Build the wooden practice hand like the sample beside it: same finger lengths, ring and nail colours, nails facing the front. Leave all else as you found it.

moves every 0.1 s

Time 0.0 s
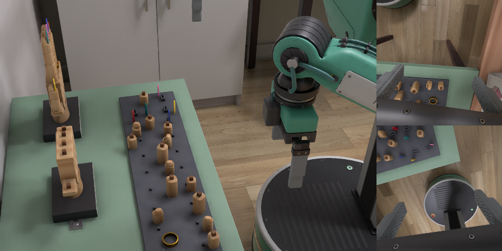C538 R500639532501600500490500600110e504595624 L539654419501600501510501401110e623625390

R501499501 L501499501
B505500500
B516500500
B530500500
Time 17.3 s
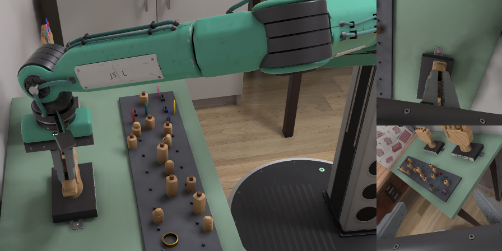C538 R481633572477555420420536548110e528623699 L444668423499600500402499480006e533588410

hold
L502514500
L502509500
L502505500
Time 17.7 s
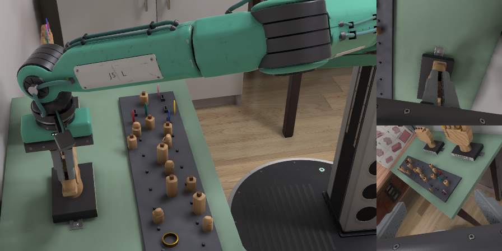C538 R481633572477556420420537548110e527624699 L444668423500600500402500480006e533588410

L502502500
L502501500
hold
hold
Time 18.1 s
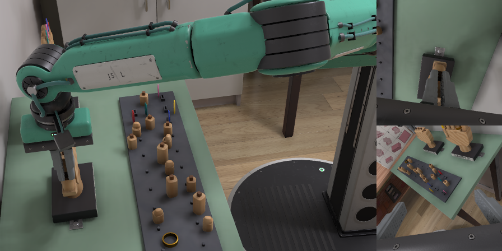C538 R480633572477556420420537548110e528623699 L444668423500600500402500480006e533588410

L502500500
L502499500500500500510
L502499500500500500508
hold
L501499501
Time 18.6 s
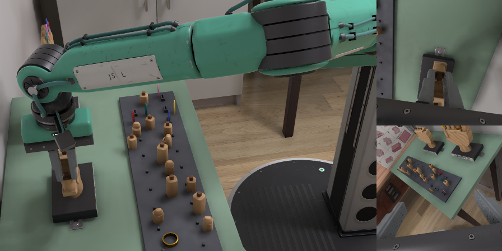C538 R480633572477556420420537548110e528623699 L444668422500600500402500480014e533588409

L501498501
L501493500
L503488500
L511483503500501500500
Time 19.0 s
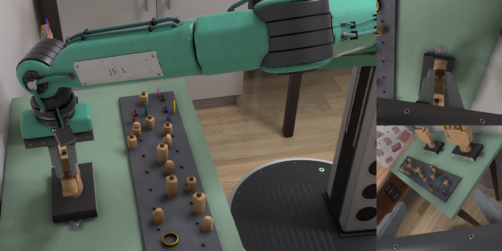C538 R480633572477556420420537548110e528623699 L445664423500600500402500480014e534587409

L521480507
L534481513500502500500
L543485520500504500500
L545490527500505500500
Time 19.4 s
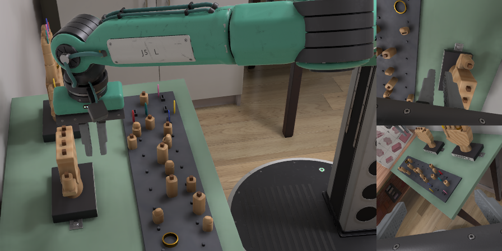C538 R481633572477556420420537548110e528623699 L460657430500600500401500484014e545583404

L542495532500506499500
L537500537500507499500
L532504542500507500500
L526508546500508500500
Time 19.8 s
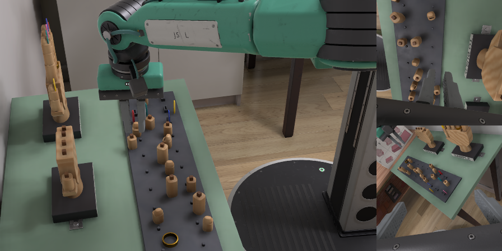C538 R480633572477556420420537548110e528623699 L474658447500600500400500494014e553581402

L519511549500508499500
L510516550500507499500e473494516
L504520549500507500500
L499525546501506500500
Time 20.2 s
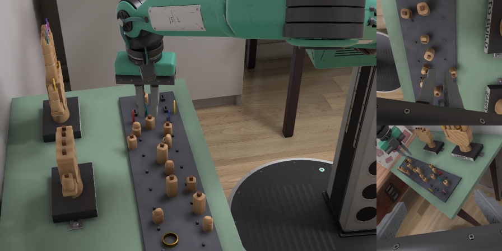C538 R480633572477556420420537548110e528623699 L477666468500600499400500506014e543577409

L495528541501505500500
L494531531501504500500
L494530520
L497524510
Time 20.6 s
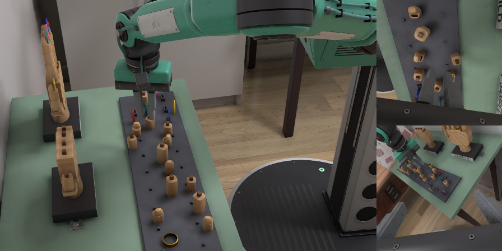C538 R480633572477556420420537548110e528623699 L474679480501600499401501510014e528579418

L499515503
L501506500
L501501500
hold
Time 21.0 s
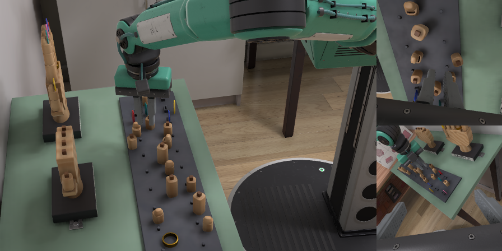C538 R481633572477556420420537548110e528623699 L474682481500600500400500510014e526580419

L500499500500501500500
hold
hold
hold
R502499499 B500499500
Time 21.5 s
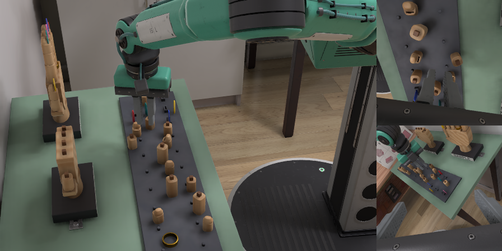C538 R480633572477556420420537548110e528623699 L474682481500600500401500511014e526581419

R502499497 B500498500
R501499496 B500496500
R501499495 B500495500
R502499493 B500493500
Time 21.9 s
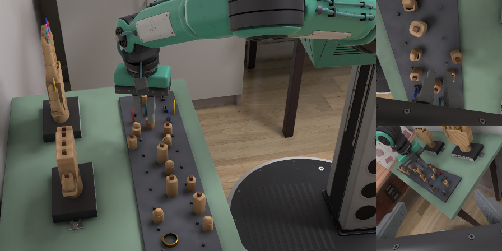C538 R480633572477556420420537548110e526623700 L474682482500600500401500511014e526581421

R502500492 B500492500
R502500491 B500490500
R503499489 B500489500
R503499488e487498492 B500488500
